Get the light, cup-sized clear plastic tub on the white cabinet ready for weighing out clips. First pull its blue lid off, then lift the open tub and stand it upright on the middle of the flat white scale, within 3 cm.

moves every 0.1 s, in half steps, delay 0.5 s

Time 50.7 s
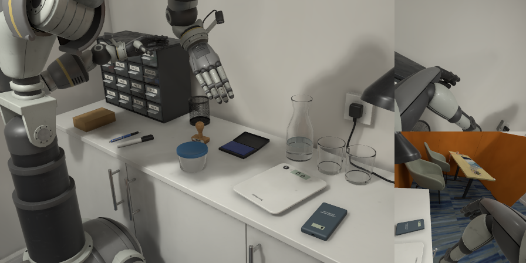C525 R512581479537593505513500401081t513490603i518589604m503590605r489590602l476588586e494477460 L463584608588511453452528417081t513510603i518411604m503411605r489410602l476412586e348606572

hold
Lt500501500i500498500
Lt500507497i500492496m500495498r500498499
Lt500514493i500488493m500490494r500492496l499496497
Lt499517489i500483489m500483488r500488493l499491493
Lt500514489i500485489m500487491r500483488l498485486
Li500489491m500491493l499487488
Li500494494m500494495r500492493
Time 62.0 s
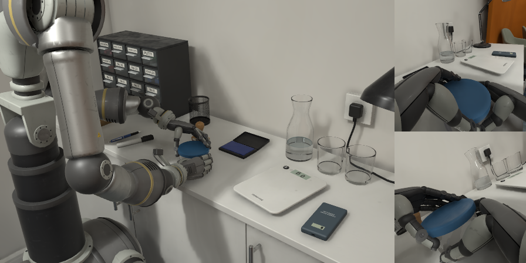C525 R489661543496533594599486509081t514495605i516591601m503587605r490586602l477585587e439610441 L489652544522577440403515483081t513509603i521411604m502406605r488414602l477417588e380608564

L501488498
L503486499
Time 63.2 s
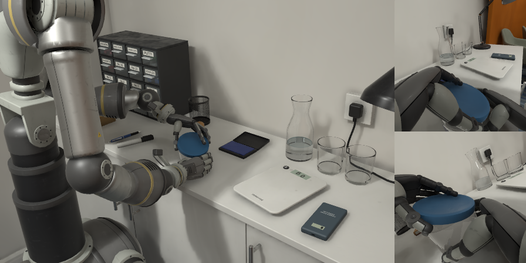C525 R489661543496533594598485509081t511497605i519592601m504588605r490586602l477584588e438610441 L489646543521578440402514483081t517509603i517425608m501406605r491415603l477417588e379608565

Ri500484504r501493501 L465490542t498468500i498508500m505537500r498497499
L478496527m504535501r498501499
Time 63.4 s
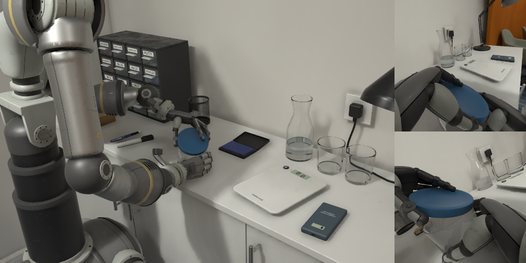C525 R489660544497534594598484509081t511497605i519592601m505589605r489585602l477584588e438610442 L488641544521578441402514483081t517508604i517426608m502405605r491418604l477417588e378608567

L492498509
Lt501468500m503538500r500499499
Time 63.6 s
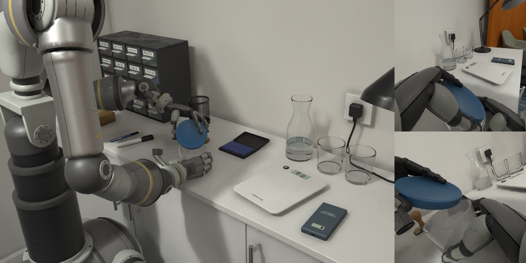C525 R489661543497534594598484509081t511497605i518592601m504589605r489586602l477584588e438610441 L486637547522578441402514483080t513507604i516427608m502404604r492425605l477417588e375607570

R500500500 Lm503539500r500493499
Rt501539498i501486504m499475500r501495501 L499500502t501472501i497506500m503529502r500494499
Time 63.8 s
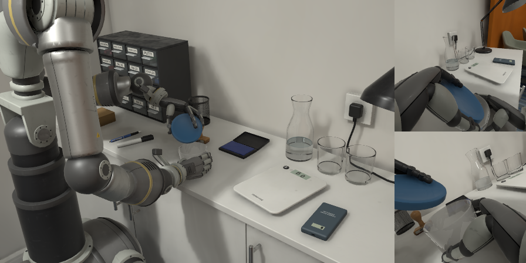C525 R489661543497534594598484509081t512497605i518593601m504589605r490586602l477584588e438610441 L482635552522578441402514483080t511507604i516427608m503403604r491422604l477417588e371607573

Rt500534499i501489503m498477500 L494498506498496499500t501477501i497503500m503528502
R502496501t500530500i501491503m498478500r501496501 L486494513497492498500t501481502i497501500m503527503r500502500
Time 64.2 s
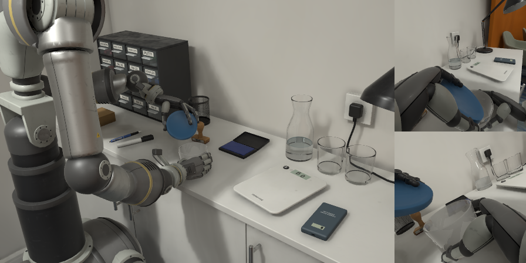C525 R489661543497534594598484509081t512497605i517592601m504589605r489585602l477584588e438610441 L480634554521578441402514483080t511506604i517426608m503403604r490422603l477417588e370606573

R517462486t499524502i501495502m499481501 L471498527488478493500t500488501m503525503r500498500
R533458477500504500500t499523502 L471504527488474493500t500489501i497499499
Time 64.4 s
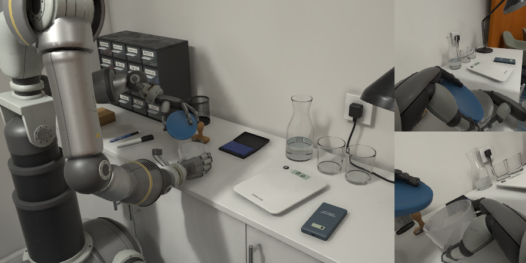C525 R489661543497534594598484509081t512497605i517593601m504589605r489585602l477584588e438610441 L480634554521578441402514483080t511506604i517426608m503403604r490418602l477417588e370606573

R552462465500514500500i501496502 L474512527485474494500
R565472454500524500500t500522501i501497501m499482500 L476518523485474494500t500490501i498498499m503524503r500502500
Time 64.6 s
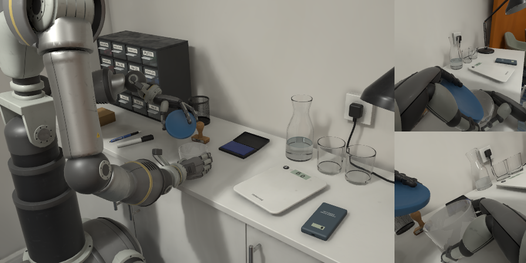C525 R489661543497534594598484509081t512496605i517593601m503588605r489585602l477584588e438610441 L479634556524577441403514480080t512506604i516425608m503402604r490418602l477417588e368607573

R570482448500528500500t500522502 L479524518486472492500i498497499
R574490445500526500500 L484530512486472492500m503525503
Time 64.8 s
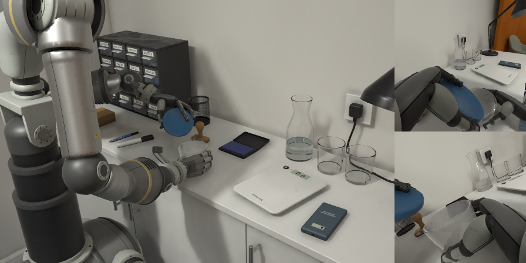C525 R490657543497534594598485509081t512496604i517593601m503588605r489585602l477584588e437609439 L475633559531573439406516471081t512507604i516424608m503402604r490419602l477417588e361608572

R576494446500524500500i500497501 L487534511486474492500m503526503r500498500
R578496447500524500500 L488538509486474492500
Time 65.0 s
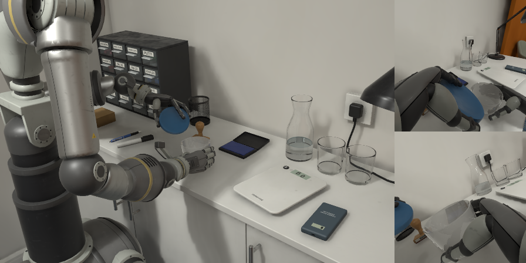C525 R493653541498534594598484508081t512495605i517593601m503588606r489585602l477584588e436608438 L473633561536570439408517464081t512507604i516424608m503402604r490418602l477417588e358608570

R575500448500524500500 L490542506486472492500
R574502445500524500500 L494544503486472492500t498491501i498496499m503525503r500502500
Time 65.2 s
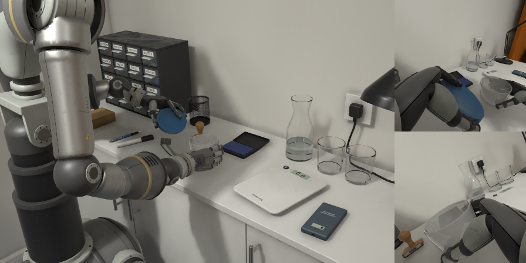C525 R500650536506534594599484500081t512495605i517593601m503588606r489584603l477584588e433609437 L471635564544566439412516455081t513507604i516425608m502402604r490418602l477417588e354609568

R576504446500524500500 L495546502486474492500
R575506448500524500500 L496546500485474494500
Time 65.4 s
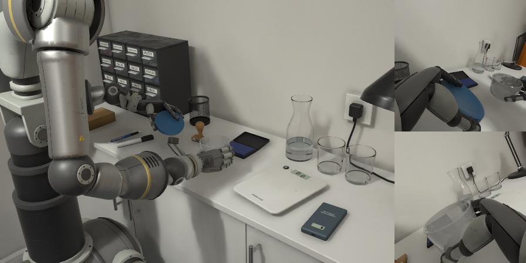C525 R508649530515534593598485490081t512495604i517593601m503588606r489584603l477584588e431609438 L469638565552561441418516445081t513507604i516425608m502403604r490419602l477417588e351610563

R574508450500528500500 L496542500489478496500m503526503r500498500
R570512450500530500500t499521502 L499536497491482495500
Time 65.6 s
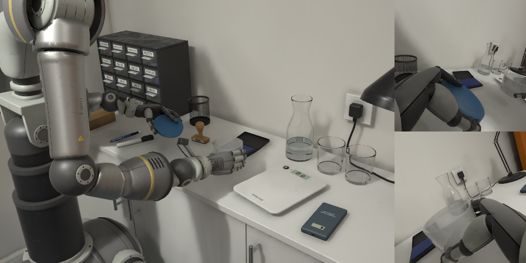C525 R519648523525534591597485480081t512495604i517593601m503587606r489584603l477584588e431610441 L468643567561556444426515434081t513507604i516425608m502403604r490417602l477417588e348612557

R555514462500526500500 L502532501
R540518474500522500500 L499530502t499492501i499497499m502519503r500501500l500501501
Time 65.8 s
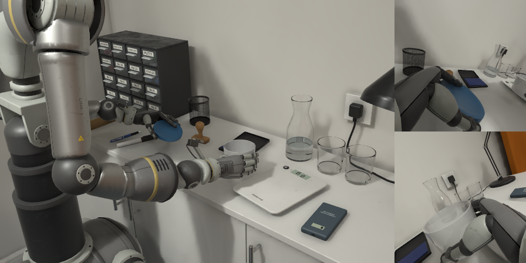C525 R525649518530534589595485473081t512495604i517593601m503587606r489584603l477584588e432610442 L468646567567552447432514428081t513507604i516425608m502403604r490418602l477417588e348612555

R526520482 L498522503t499498501i500499500m501506502r500501500l500500501e510486552
R517522486 L497516501t500501500m500499500l500500499e507490532
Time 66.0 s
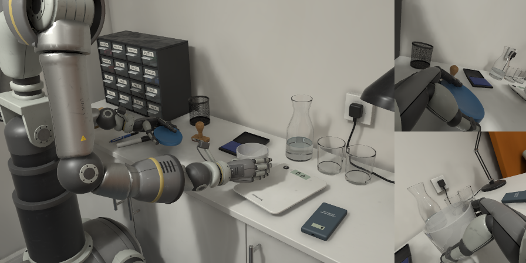C525 R533649513538534586592485465081t512495604i517593601m503587606r489584603l477584588e434611444 L467651567573547451439511421081t513507604i516424608m502403604r490419602l477417588e348612553

R512518491498502499500 Lr500499500l500498499e504496514
R504516497 Lt500499500i500498499m500499499r500498500l500497498
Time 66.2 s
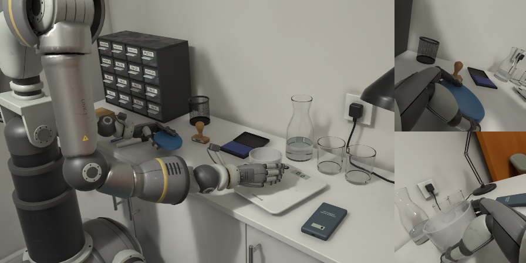C525 R541650507547534581588485455081t512495604i517593601m503587606r489584603l477584588e435612450 L467655567577544454445510417081t513507604i516424608m502403604r490418602l477417588e349612553

Li500498499r500498500
L500500500t500502500i500495499m501498498r500496500l500496498
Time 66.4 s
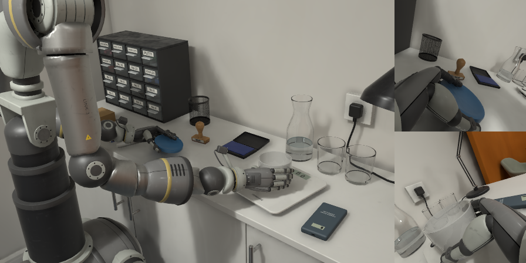C525 R546652504554534577584485448081t512495604i517593601m503587606r489584603l477584588e437613454 L467658567578544455446509416081t513507604i516425608m502403604r490417602l477417588e350611560

Lt500507498i500487496m501496496r500491499l499491495
Lt500510495i501484494m502495493r500487496l499488492
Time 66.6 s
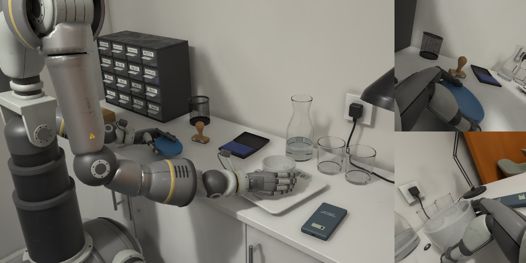C525 R548654502555534576583485447081t512495604i517593601m503587606r489584603l477584588e440613453 L467660568578544455446510416081t513510603i516425608m502402604r490418602l477418589e350610563

Lt499510494i501480491m501495493r500487493l498487490
Lt501509494i501479488m501494493r500488492l498488489
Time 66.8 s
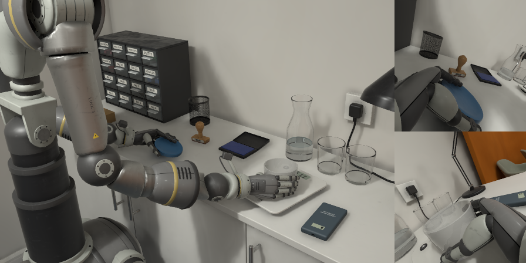C525 R549656502556534576583484446081t512495604i517593601m503587606r489584603l477584588e441613454 L467660567578544455446509416081t513510603i516424608m501400604r490417602l477417588e351610564

Lt500506496m500496496r500492494
Lt499503497i501493494m500499499r500495497
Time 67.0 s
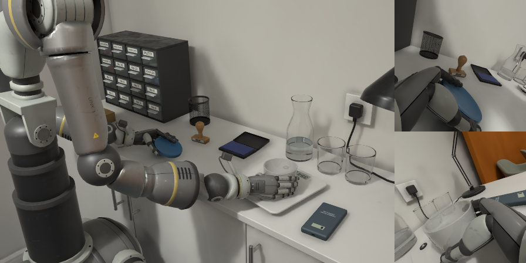C525 R549656502556534576583484446081t513495605i516593601m503587606r489584603l477584588e441613454 L467660567578544455446509416081t513510603i516425608m502400603r490415602l478416588e351610564

Rt498516502i501498501m500486501 Lt499503497i500497497r500497498l499496495
Rt499506501i500499500m500495501r500499500 L499500502t500502498m500501501l499497497
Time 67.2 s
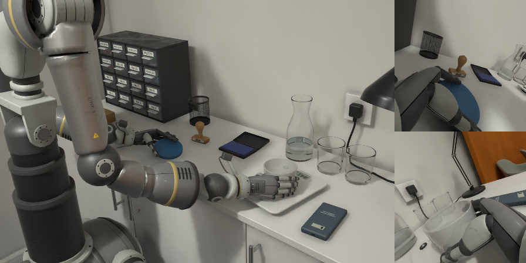C525 R549656502556534576583484446081t513495605i516593601m503587606r489584603l477584588e441613454 L467660567578544455446509416081t513519600i517414605m503396598r490405600l477407582e351610564

Rt500499500i500501500m499500500r500501500 L496500503t501501499m500502501l500499498
R500500500m499500500 L495498504l500500501
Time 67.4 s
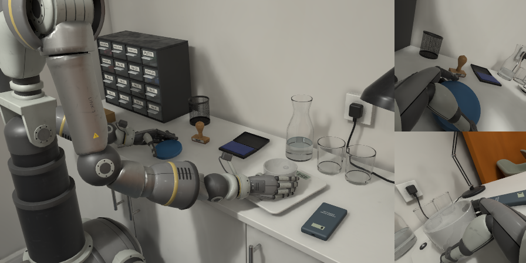C525 R549656502556534576583484446081t513495605i516593601m503587606r489584603l477584588e441613454 L467660567578544455446509416081t513523597i517400599m503393594r490398595l475400576e351610564

Ri500501499m500501500r500501500 L495498504m500501501l500501502
R499498497t500501500i500501499r500501500l500502499 L494498506
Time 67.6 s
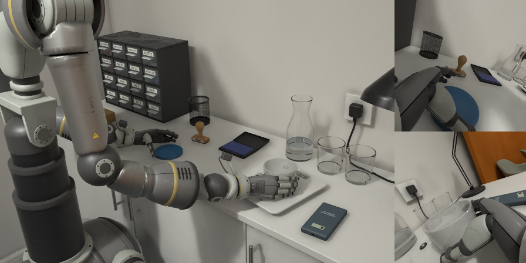C525 R549656502556534576583484446081t513495605i516593601m503587606r489584603l477584588e441613454 L467660567578544455446509416081t512525595i517396595m503392593r489396593l475398574e351610564

Rt500499500i500503498m500502499r500503500l500503498 L492498507l501502502
R495498493t500493497i501508495m500507495r500508497l500506496 L489496508
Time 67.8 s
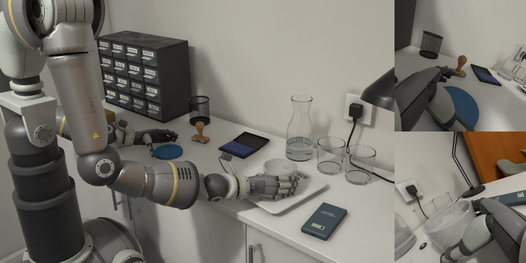C525 R549656502556534576583484446081t513494604i516593601m503588606r489584603l477584588e441613454 L467660568578544455446509416081t512527593i517395594m503393594r489394592l475396571e350610564

R489494487t500486493i501511492m500510493r500513494l500510493 L486494508
R482490474t499486492i501511492m500511493l499513490 L479484513
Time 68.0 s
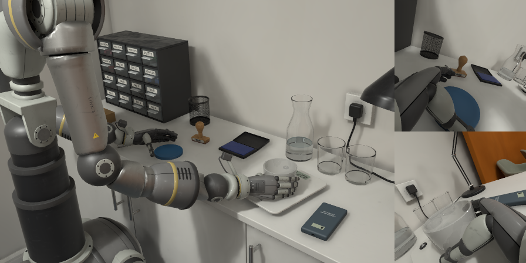C525 R549656502556534576583484446081t513492604i516594601m503589606r489585603l477584588e441613454 L466660568578544455446509416081t513527593i517395594m503394594r489394592l475396571e350610564

R474484465t499488492i501508495m500510494r500510494l497514488 L473470515
R467474456t500493495r500508494 L474454513
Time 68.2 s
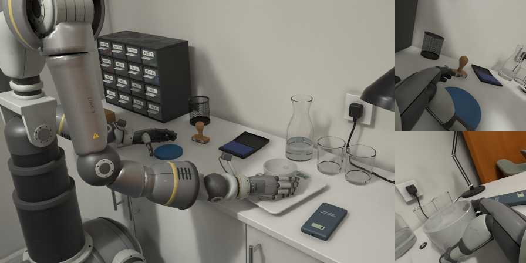C525 R548656502556534576583484446081t513492604i516595600m503590606r489586603l477584588e441613453 L466660569578544455446509416081t513527593i517395594m503394595r489394592l475397572e349609565

R462462449i500502499l498506494 L474438513
R461444446 L475424511
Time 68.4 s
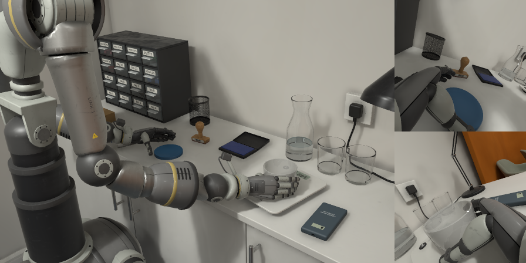C525 R548656501556534576583484446081t513488603i517600597m503594603r489591601l478586586e439613452 L464659570578544455446509416081t513527593i517395594m503394595r489394592l476400576e348609566

R462430449 L480414512
R470432460i500499500 L489422512
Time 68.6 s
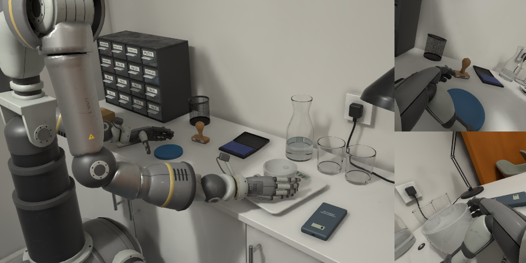C525 R546655499556534576583484446081t513480598i517606592m503600599r489598598l478592582e438612451 L463658571578544455446509416081t513527593i517395594m503394595r489394592l476400576e346608566

R481446473i500499501 L494440506
R492468486i500498502 L499466502
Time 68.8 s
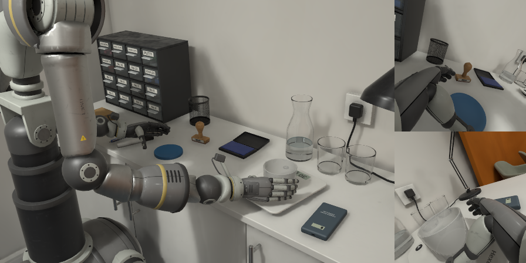C525 R542651493556534576583484446081t513474594i518610590m503605596r489604593l476600576e430611445 L459651572578544455446509416081t513527593i517395594m503394595r489394592l476400576e340610553

R496488495i500498502
Ri500497502
